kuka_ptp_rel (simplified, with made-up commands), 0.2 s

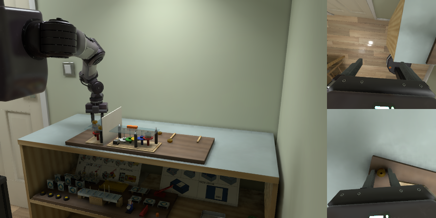R joints 82 -12 -131 34 -58 27 -54, 594 -10 32, 0 0 -100, 34 -94 0, 36. L joints 142 57 -147 93 -78 25 115, 480 421 290, 0 0 -100, 0 -100 0, 110. Torso joints 837. Base. Camera -648 -799 497, 92 31 -25, 32 -95 0

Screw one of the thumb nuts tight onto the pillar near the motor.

R: PTP_REL {A1 0.02, A2 0.04, A3 0.03, A4 0.06, A5 0.00, A6 -0.03, A7 0.00}
R: GRIP(0.1)
